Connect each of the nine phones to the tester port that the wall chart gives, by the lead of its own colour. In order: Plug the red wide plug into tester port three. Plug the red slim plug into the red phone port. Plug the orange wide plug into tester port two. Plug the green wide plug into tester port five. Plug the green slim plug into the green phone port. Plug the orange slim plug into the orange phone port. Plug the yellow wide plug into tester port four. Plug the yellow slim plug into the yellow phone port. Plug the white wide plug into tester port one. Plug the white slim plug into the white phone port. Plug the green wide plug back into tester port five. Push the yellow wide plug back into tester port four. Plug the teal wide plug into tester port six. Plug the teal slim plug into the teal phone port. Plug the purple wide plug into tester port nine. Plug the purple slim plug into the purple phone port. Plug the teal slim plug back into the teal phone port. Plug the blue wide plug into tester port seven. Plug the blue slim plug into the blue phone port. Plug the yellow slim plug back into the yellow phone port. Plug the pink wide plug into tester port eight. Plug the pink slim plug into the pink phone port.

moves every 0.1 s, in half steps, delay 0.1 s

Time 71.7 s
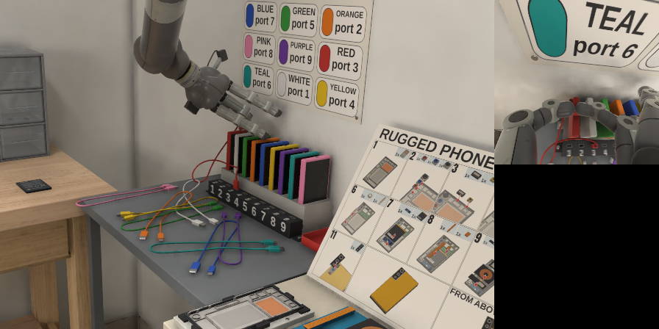C516 R502571588569561540556491418000t500485656i530612667m500508658r470610668e466480475

Ri500504497r500504497
hold
Ri500502499r500501499
Ri500499500m500499501r500499500
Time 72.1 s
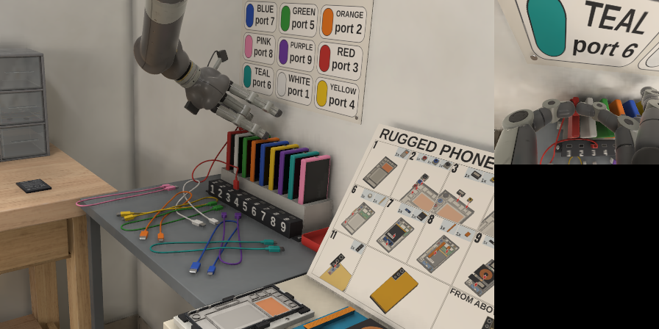C516 R502571587569561540556491418000t500485656i530615665m500509658r470615665e466481475

R501512498t500499502i500501499m500501501r500501499
R500504500t500496502i500506495m500505502r500506495
R502502501t500495502i500509493m500509502r500509493
Rt500494502i500508494r500508494
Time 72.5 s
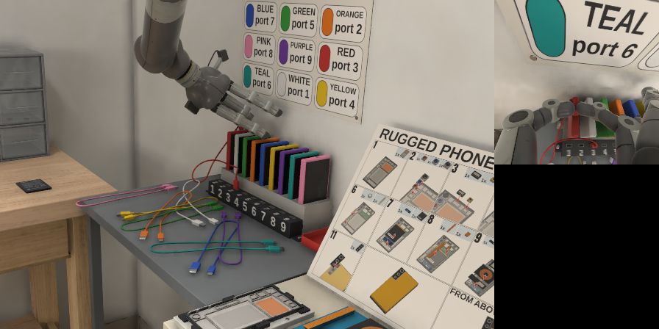C516 R502571587568561540556491418002t500485656i530617663m500510659r470616663e466480475

Rt500495502r500505496
R498502499t500495502m500502500
R487492491499500502500
R472478484497498503500r500502498e504478480
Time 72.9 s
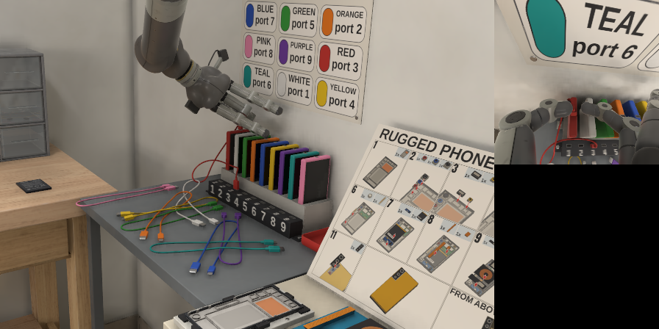C516 R502571587568561540556490418013t500481657i530625657m500518660r470623658e466480475

R463460476491490511500t500499501
R458454466483482520500t500501500
R454470450478476526500e505440441
R452498433471472531500e511460435
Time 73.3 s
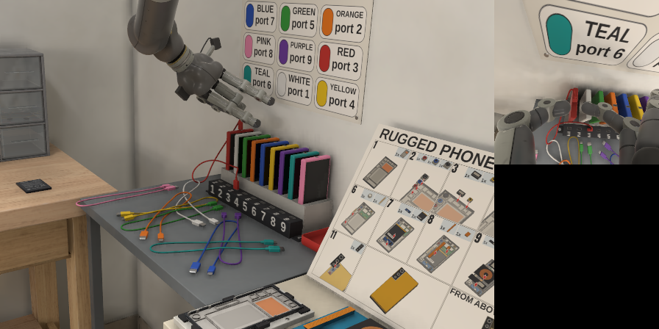C516 R494564582560569540563490423016t500478658i530625657m500518660r470622659e466470468

R456524425468472531500e514482438
R462540425470472529500e515500449
R463548423468472525500e514510459
R461550422465472523500e512518474
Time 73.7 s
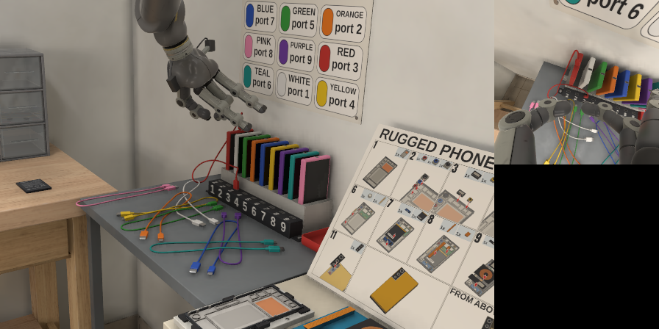C516 R484568566536587533580490440015t500479658i530625657m500518660r470623659e469465455

R461550422463474521500
R463552423465474520500
R462552425463472518500e507526504
R460552424461472514500e504524514
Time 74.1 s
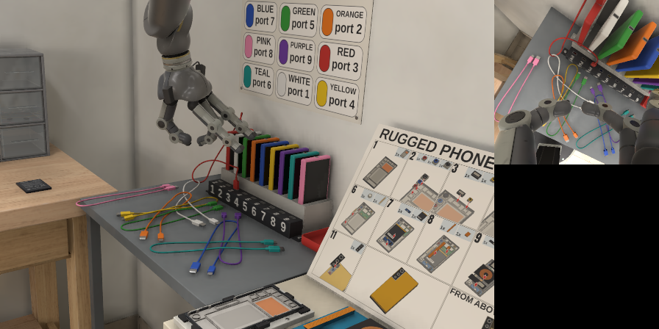C516 R475579549517597515591490461015t500479658i530625657m500518660r470623659e471468450

R460552424460474510500e500520524
R460552424460474510500
R459552425459472507500
R459552425459472505500
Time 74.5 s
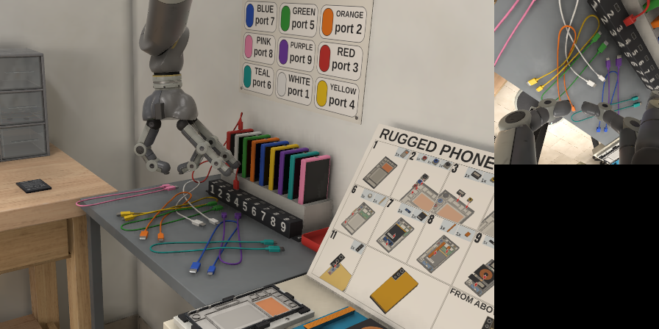C516 R466591531508599489598490483015t500479658i530625657m500518660r470623659e472473454

R464552432462476501500e490526555
R467552443465478501500e491534550
R480550465477486502500
R493544486490494499500
